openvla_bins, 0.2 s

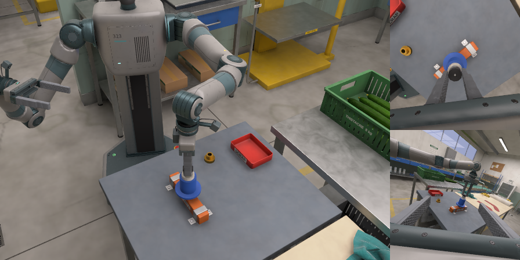R -496 -117 1276, 97 20 -11, -20 49 -85, 128. L -23 123 1176, -1 75 66, -3 66 -75, 35. Base. Camera 1049, 1 -75 -66

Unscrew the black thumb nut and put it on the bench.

128 128 128 128 128 128 255 128 128 128 129 69 76 47 128 128 128
